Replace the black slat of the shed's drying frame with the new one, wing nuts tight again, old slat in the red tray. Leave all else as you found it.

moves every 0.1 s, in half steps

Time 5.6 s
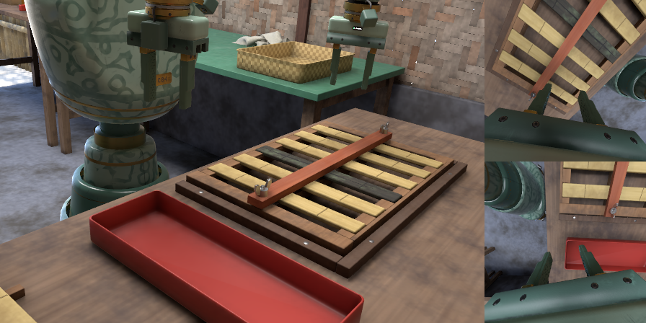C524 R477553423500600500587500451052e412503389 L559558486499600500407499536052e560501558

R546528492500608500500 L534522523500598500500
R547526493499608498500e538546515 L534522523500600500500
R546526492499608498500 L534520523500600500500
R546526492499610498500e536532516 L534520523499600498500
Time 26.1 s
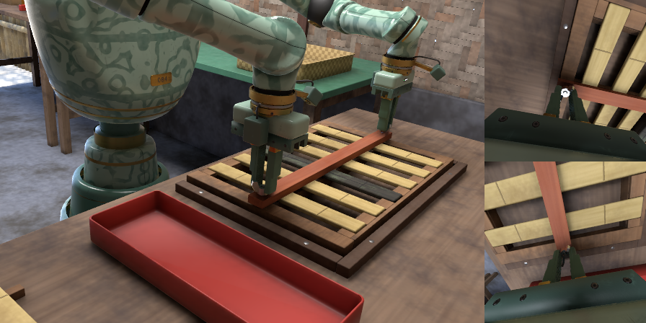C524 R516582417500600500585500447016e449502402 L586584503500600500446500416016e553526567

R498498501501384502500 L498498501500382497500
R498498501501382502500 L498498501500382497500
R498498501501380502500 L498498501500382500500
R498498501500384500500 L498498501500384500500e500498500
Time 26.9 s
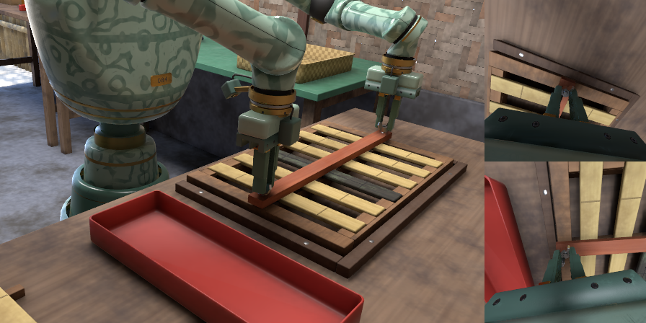C524 R516582417501600500549500587016e451497402 L586584504500600500586500450016e554524568

hold
hold
R498498501501508502536 L498498501500506500536
R498498501500522500500 L498498501500518500500
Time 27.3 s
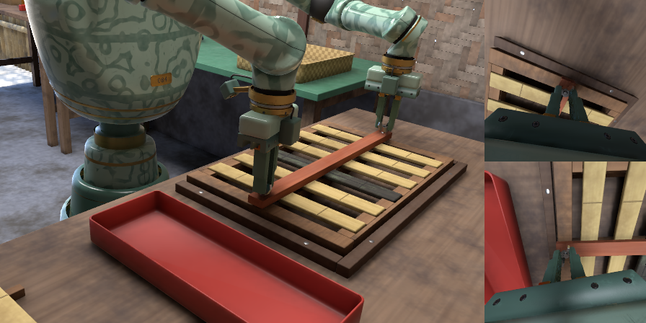C524 R516582417500600500549500587024e451497402 L586584504500600500587500450021e554524568

R498498501500560500500 L498498501500558500500
R500500500500598500500 L500498500500598500500
R500500500500618500500 L500500500500616500500
R500498500498618501500 L500500500500618500500
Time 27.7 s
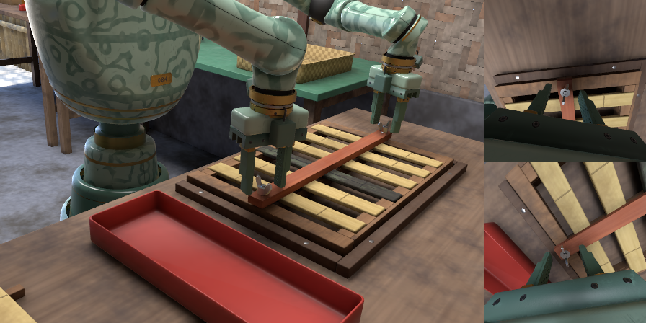C524 R516582417500600500591500541052e451499402 L586584504500600500541500409052e553525568

R498500501498618501500 L498500501498618501500
R498500501499620498500 L498500501500620500500
R500498500499620498500 L500498500500620500500
R500498500499620498500 L500498500500620500500
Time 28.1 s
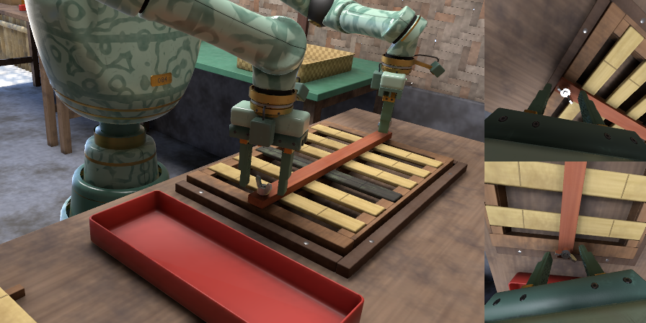C524 R516582417500600500589500454052e450502402 L586584503500600500455500411052e553526568

R500500500499620498500 L498500501500620500500
R498500501500620500500 L498500501500620500500
R498498501500618500500 L498498501500618500500
R499498498498618501500 L500498500500618500500
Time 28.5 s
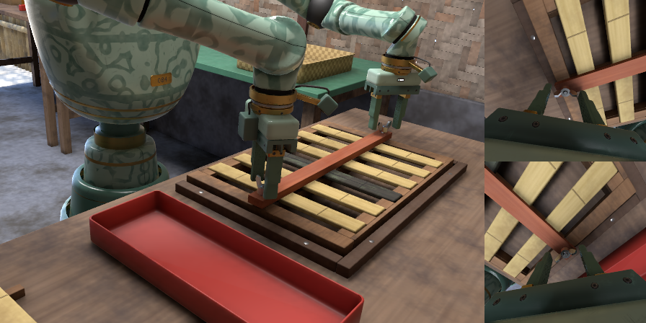C524 R516582417500600500530500405052e448505401 L586584504500600500405500469052e552527568

R498500501498618501500 L500498500500618500500
R500500500499620498500 L500500500500620500500
R498500501499618498500 L498500501500618500500
R498498501499620498500 L497498500500620500500
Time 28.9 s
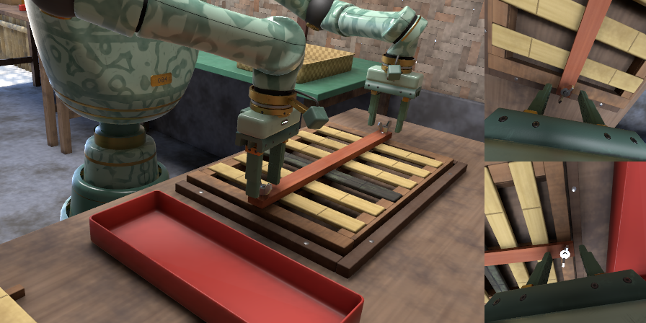C524 R516582417500600500435500424052e447509401 L586584504500600500423500564052e552529567

R500498500500618500500 L498498501500620500500
R500500500500618500500 L500500500500620500500
R500500500498620501500 L500500500498620501500
R500500500498618501500e493528507 L500498500498618501500
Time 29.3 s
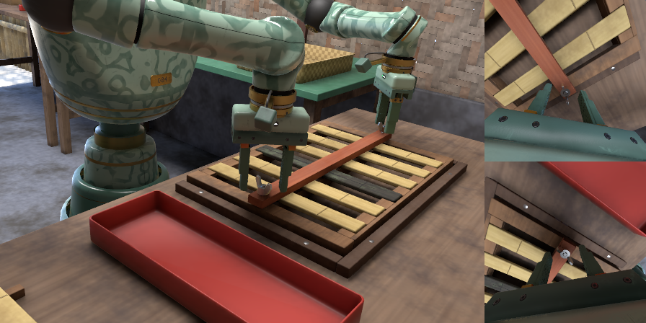C524 R516582417500600500400500503052e446514402 L586584503500600500503500600052e551530567

R500498500499618498500 L498498501500618500500
R498500501499618498500 L498500501500618500500
R498500501500620500500 L500500500500620500500
R498500501500620500500 L500500500500618500500e493512497
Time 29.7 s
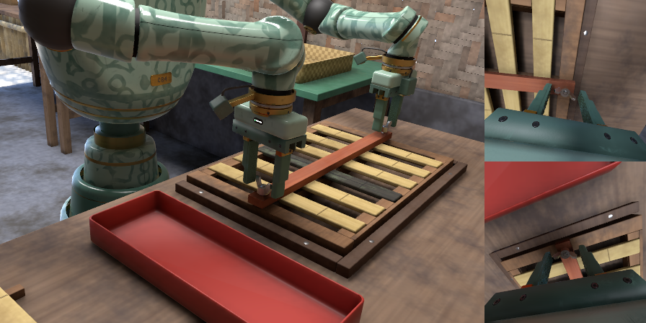C524 R516582417500600500439500579052e444520403 L586584503500600500579500561052e550531566

R500498500498620501500 L498498501498620501500
R500498500498612501500 L498498501498612501500
R498500501499570498500 L501498502500570500500
R498500501 L500500500500526500500
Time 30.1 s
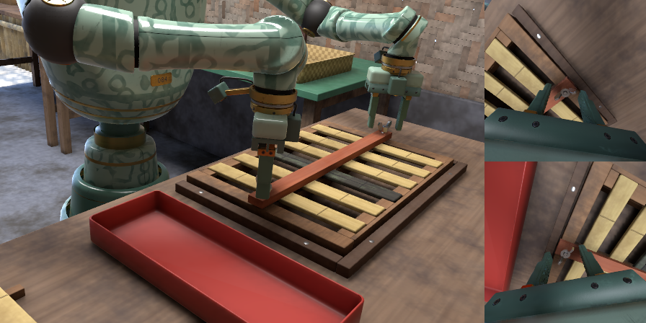C524 R516582417500600500507500600052e444525405 L586584504500600500600500494052e550532565

R500498500500502500500
R500498500
hold
R498500501500500500460 L498498501500500500460
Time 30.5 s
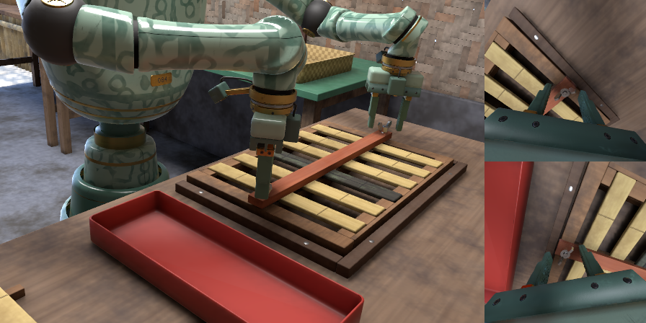C524 R516582417500600500511500599052e444525405 L586584504500600500599500489052e550533565

R498500501500500500460 L498498501500498500460
R500498500500496500466 L498498501500496500463
R500498500500486500500 L500500500500486500500
R500498500500470500500 L500500500500472500500
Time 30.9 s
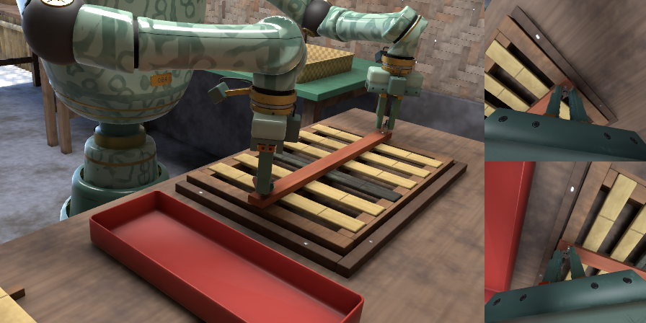C524 R516582417500600500507500600016e444524405 L586584504500600500600500494016e550532565

R500498500500436500500 L500500500500450500500
R500498500500402500500 L500500500500430500500
R500498500500386500500 L500498500500420500500
R500498500500384500500 L500498500502420499500
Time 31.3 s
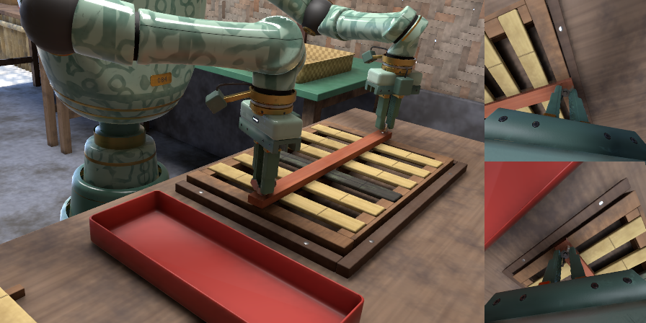C524 R516582417500600500446500584016e444520404 L586584504499600500592501540016e550532566

R498498501500384500500 L500498500502420499500
R498498501501386502500 L500500500500420497500
R498498501501386502500 L500498500500420497500
R498498501500384500500 L500498500500420500500e499502498
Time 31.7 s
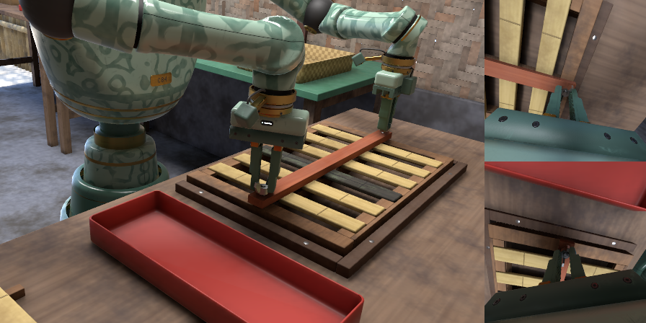C524 R516582417500600500401500512016e445515402 L586584504500600500553500585016e551530566

R498498501500384500500 L500498500500418500500
R498498501501384502500 L500498500502420499500
R498498501501382502500 L500498500502418499500
R498498501500384500500 L500498500500418500500
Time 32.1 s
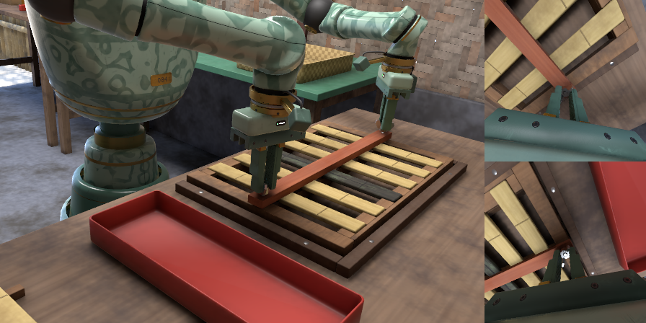C524 R516582417500600500420500440016e447510401 L586584504500600500502500600016e551530567

R498498501500384500500 L500498500500418500500
R498498501500384500500 L500498500502420499500
R498498501500384500500 L500498500502420499500
R498498501501384502500 L500498500500420500500
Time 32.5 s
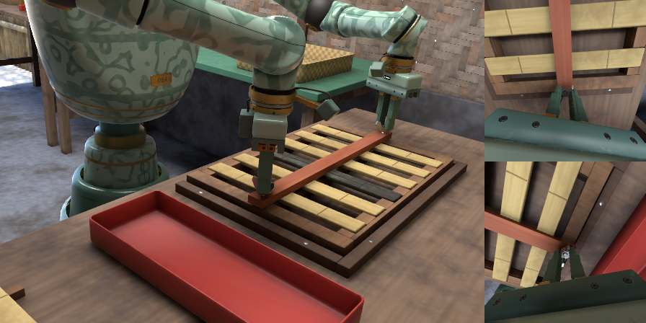C524 R516582417500600500505500400016e448505401 L586584503500600500438500579016e551529567

R498498501501384502500 L500498500500420500500
R498498501500384500500 L500498500500420500500
R498498501500384500500 L500498500500418500500
R498498501501386502500 L500498500500420500500
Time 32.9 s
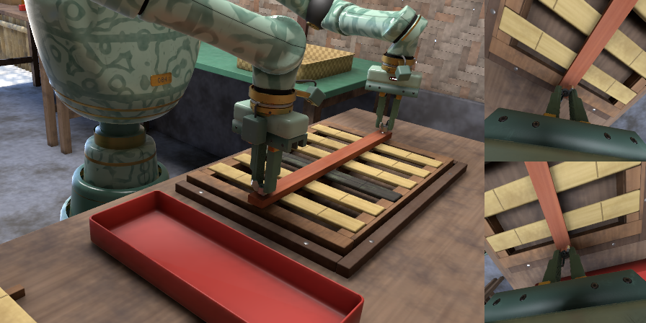C524 R516582417500600500573500432016e449502401 L586584503500600500407500536016e552528567

R498498501501386502500 L500498500502420499500e499502498
R498498501500384500500 L500498500502418499500
R498498501500384500500 L500498500500420500500
R498498501500392500500 L500498500500424500500
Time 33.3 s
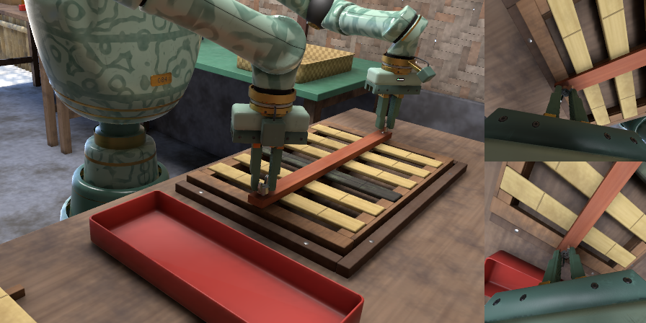C524 R516582417500600500598500522016e450498402 L586584503500600500405500469016e552528567

R500498500500432500500 L500498500500452500500
R500498500500474500500
hold
hold
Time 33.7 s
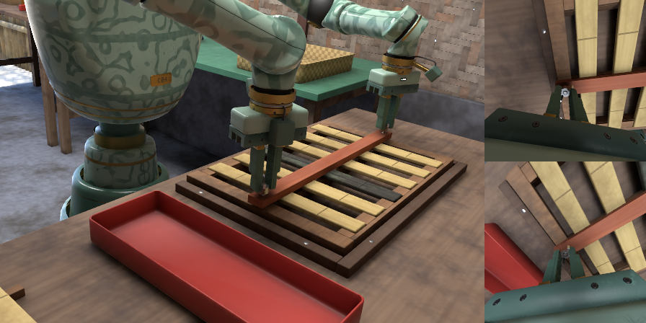C524 R516582417500600500587500550016e451497402 L586584503500600500413500450016e552527567

R500498500500500500536
hold
hold
R498500501
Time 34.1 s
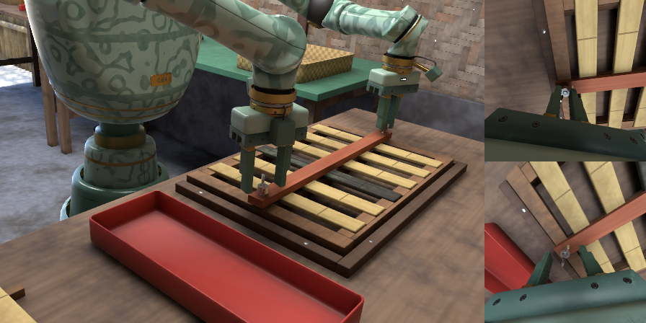C524 R516581417500600500586500550052e451497402 L586584503499600500413500450016e552527567

R498498501500504500500
R500486500500522500500e496502498
R501474502500544500500
R504468509500570500500
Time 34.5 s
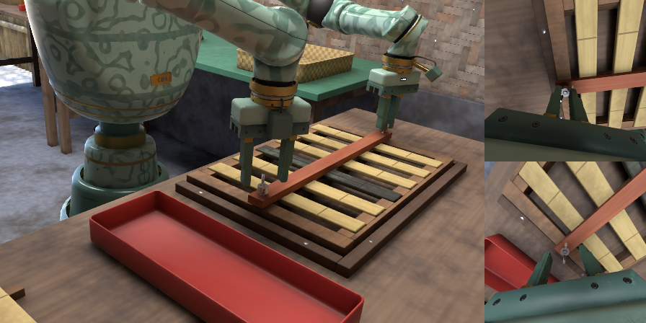C524 R516578417500600500596500528052e450497402 L586584503499600500413500450016e552527567

R512468523500590500500
R524480544498602501500
R534492561500610500500
R536500568500610500500
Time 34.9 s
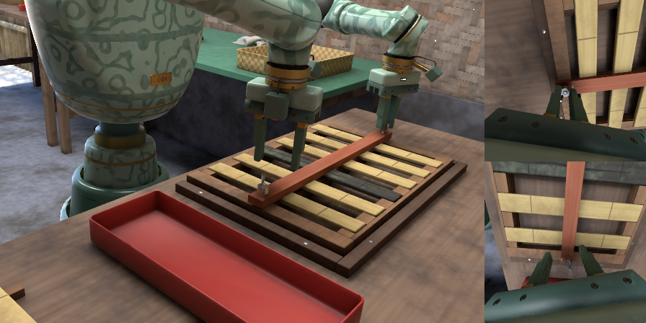C524 R521574426500600500593500462052e455498405 L586584503499600500413499450016e552527567

R536500568500610500500
R537500569499610498500
R539498571499612498500
R536498568499610498500
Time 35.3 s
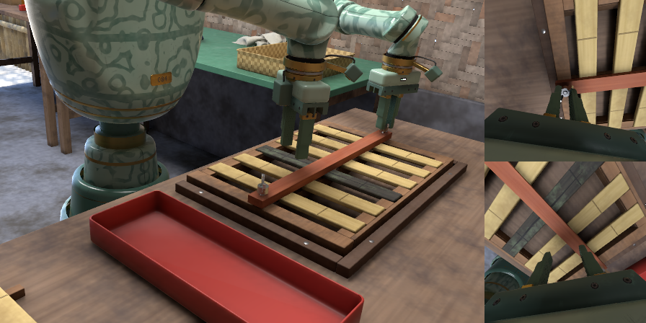C524 R530574443500600500525500403052e464502414 L586584503499600500413499450016e552527567

R537500565499608498500
R537500565500606500500
R533498560500596500500
R525498549499576498500
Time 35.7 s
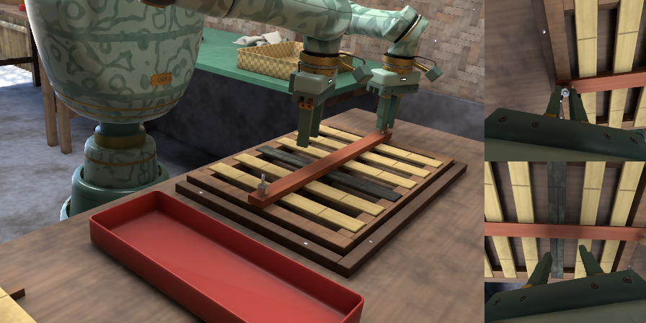C524 R537574456499600500452500412052e472506426 L586584503499600500413499450016e552527567

R517500534499556498500
R508500519500530500500
hold
hold
hold
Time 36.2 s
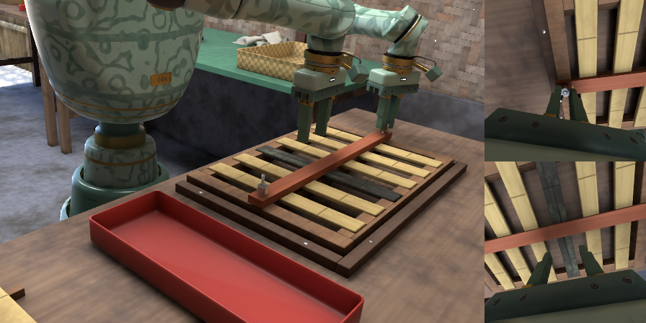C524 R539575459499600500436500423052e474507430 L586584503499600500413500450016e552527567

hold
R500518500
R500540503
R498556504
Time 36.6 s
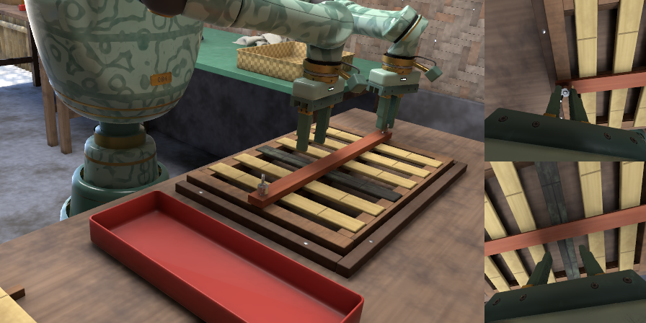C524 R539580460499600500436500423052e474510431 L586584503499600500413500450016e552527567

R498562501
R498552501
R498534501
R498516501
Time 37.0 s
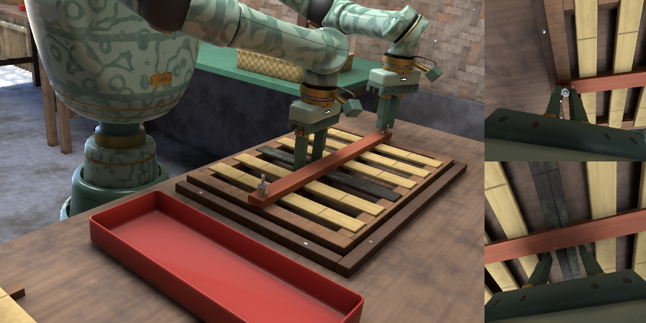C524 R539590460499600500436500423052e474516435 L586584503499600500413499450016e552527567

hold
hold
hold
R499498498500500500460
R499498498500500500460
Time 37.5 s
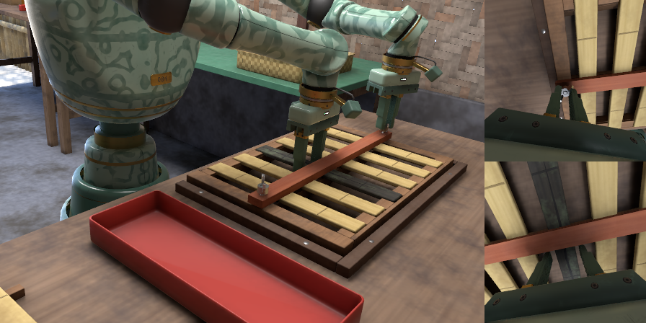C524 R539590460500600500436500423040e474516435 L586584503499600500413500450016e552527567

R500498500500500500460
hold
hold
hold
R500494500501500502500
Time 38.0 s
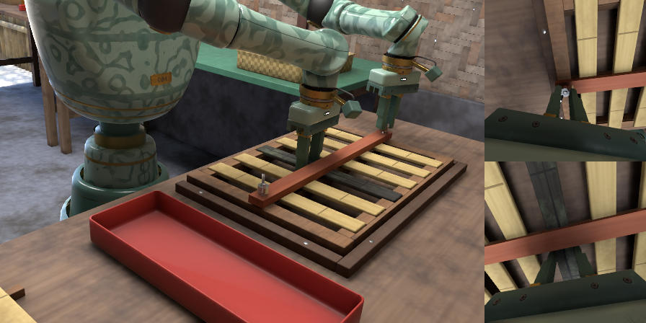C524 R539590460499600500436500423035e474516435 L586584504500600500413500450016e552527567

R500492500504500502500
R500492503504500502500
R495494506
R490496510
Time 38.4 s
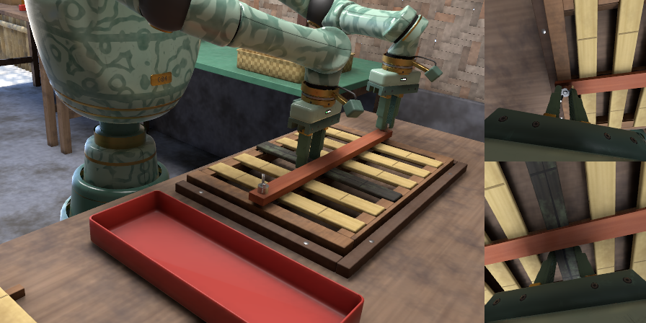C524 R539589460498600502436500423035e474516435 L586584504499600500413500450016e552527567

R484498512
R480498517
R475496520
R470496524501500502500e491508484
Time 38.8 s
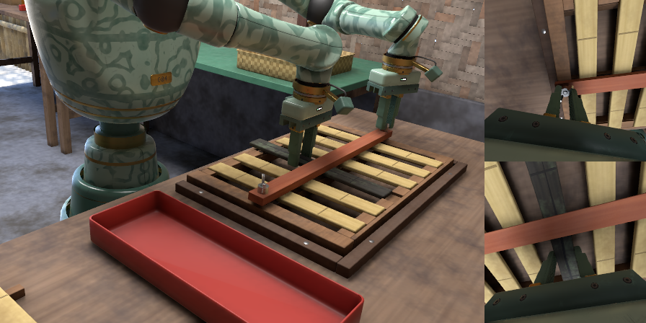C524 R535589463498600502436500423035e472516432 L586584504499600500413500450016e552527567

R464494528504500505500
R458490535504500505500
R452486539505500504500
R448486545505500504500
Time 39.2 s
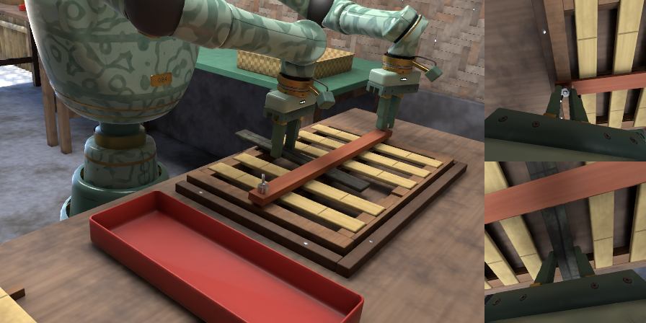C524 R527588469495600504436500423035e470517428 L586584504499600500413500450016e552527567

R445488547
R442490549
R440490550
R443490548
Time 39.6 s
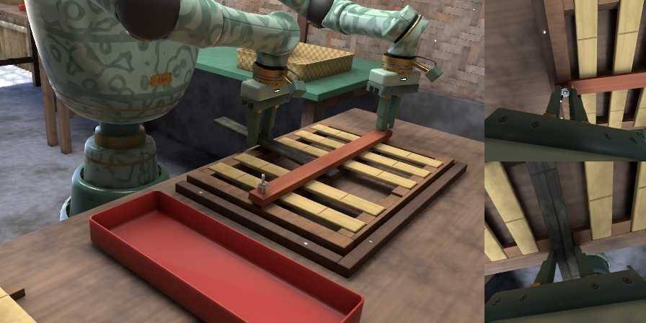C524 R515586480493600506436500423035e468518426 L586584504500600500413500450016e552527567

R448490545
R454484538
R470462524498500497500
R484442504494500492500
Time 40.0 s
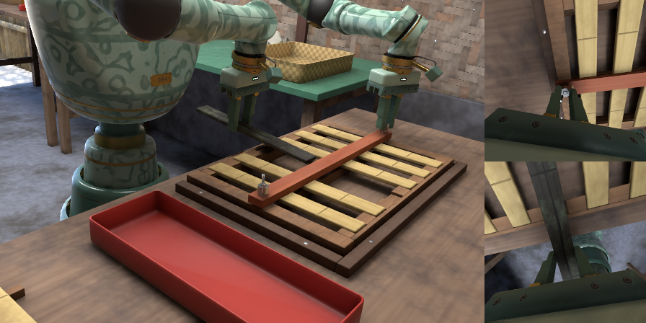C524 R504583488494600505436500423035e468517425 L586584504500600500413500450016e552527567

R488448467494500492500
R487464428495500496500
R487484403
R487496396
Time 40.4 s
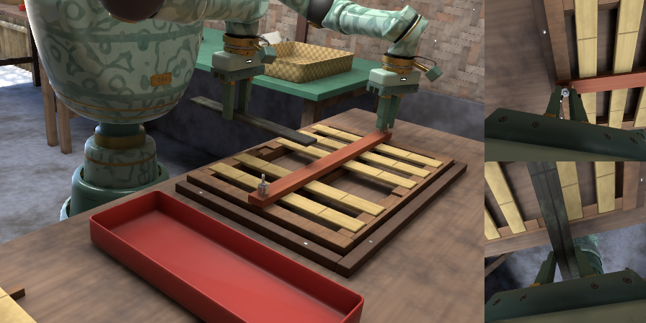C524 R501573476499600501436500423035e462510415 L586584504500600500413500450016e552527567

R488500395
R490502394497500500500
R488502395
R487500393
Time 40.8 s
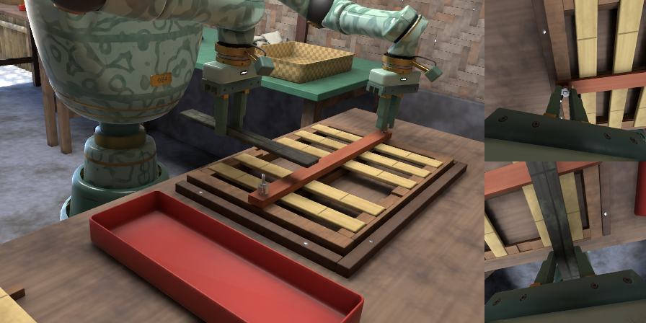C524 R499574453499600501436500423035e449507402 L586584504499600500413500450016e552527567

R487502393
R488502398
R488502395
R487500393
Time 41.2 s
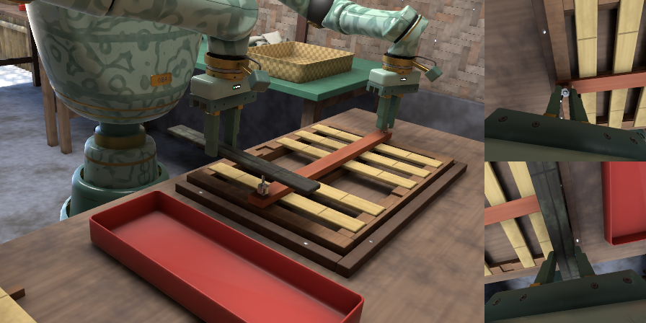C524 R497574433499600501436500423035e436504394 L586584504500600500413500450016e552527567

R487500396497500500500
R488502398
R488502395
R488500395
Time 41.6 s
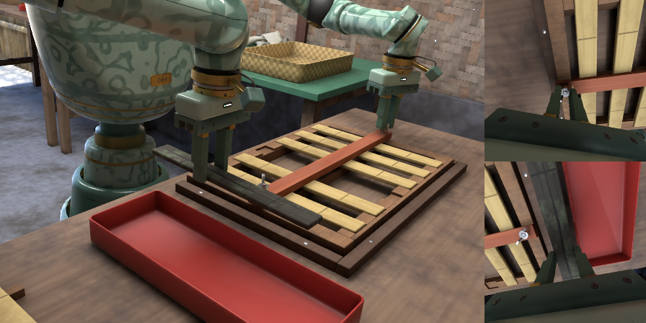C524 R495575407499600501436500423035e426502391 L586584504500600500413500450016e552527567

R488500398
R489502402
R490500418
R492500441
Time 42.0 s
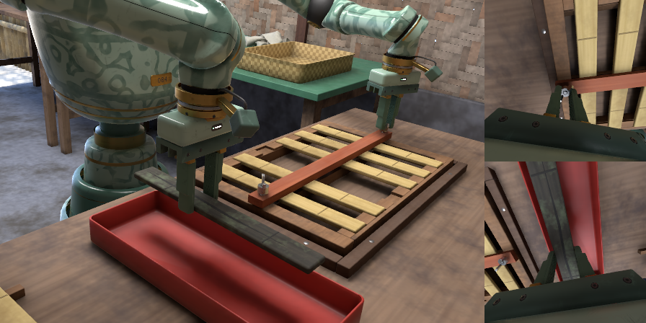C524 R493575386499600501436500423035e423501390 L586584504500600500413500450016e552527567

R495500469
hold
R500498500
hold
hold
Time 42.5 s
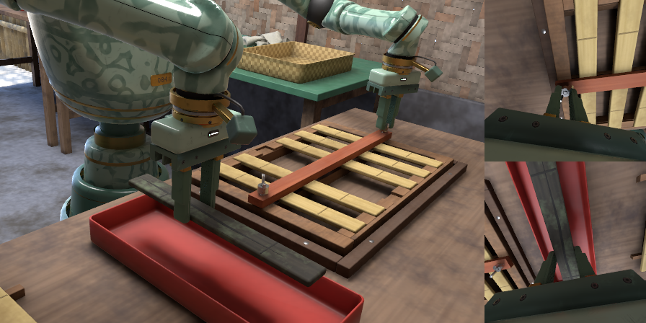C524 R492575382500600500436500423035e423501390 L586584504500600500413500450016e552527567

hold
hold
hold
R498500501
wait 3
R500516500
R502536499
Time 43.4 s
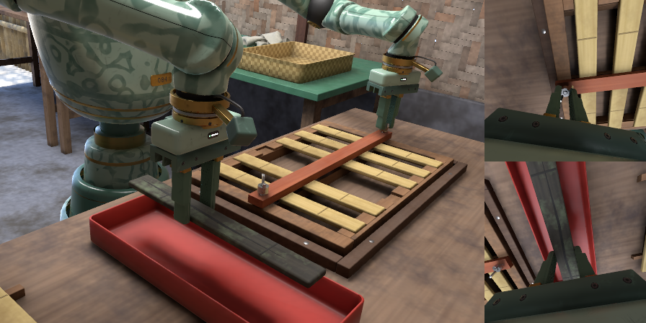C524 R492575382500600500436500423035e423502390 L586584504500600500413500450016e552527567

R502552499
R500558500
R500556500
R500548500
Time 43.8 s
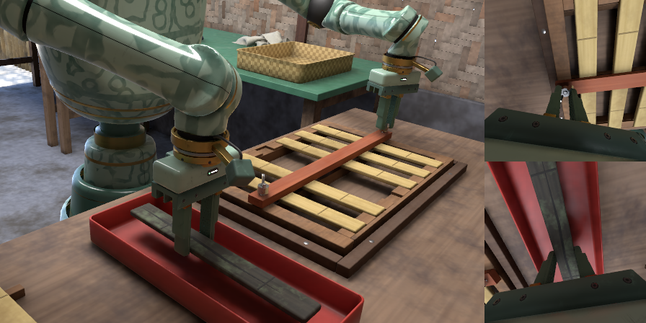C524 R493587382499600501436500423035e426508392 L586584504499600500413500450016e552527567

R498534501
R498522501
hold
hold
